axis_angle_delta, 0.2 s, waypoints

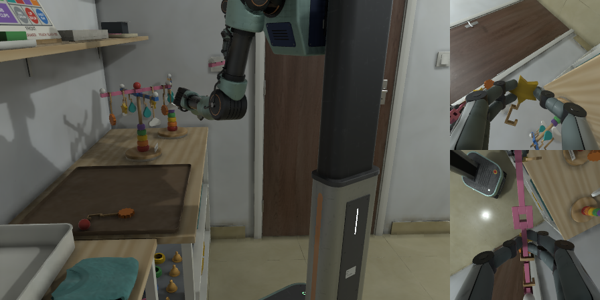R 676 -80 1251, 0 -1 -100, 86 51 0, 2, tips 0 -10 145, 12 9 146, -12 9 146. L 567 99 1045, 49 -78 -40, 28 57 -77, 24, tips 0 21 145, 12 -20 146, -12 -20 146. Base. Camera -784 830 1390, 81 -48 -33, -51 -86 -2

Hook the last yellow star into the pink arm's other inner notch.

right position: 0.0 0.0 0.0; gripper: 0.0; thumb: 0.0 2.3 -1.2; index: 0.0 -2.1 -1.1; middle: 0.0 -1.9 -0.9
left position: 1.3 -4.5 4.2; rotation: -0.05 -0.95 -0.30 22.3; gripper: 1.0; thumb: 0.0 -0.7 -0.2; index: 0.0 0.5 -0.1; middle: 0.0 0.5 -0.1
base: 0.0 0.0 0.0
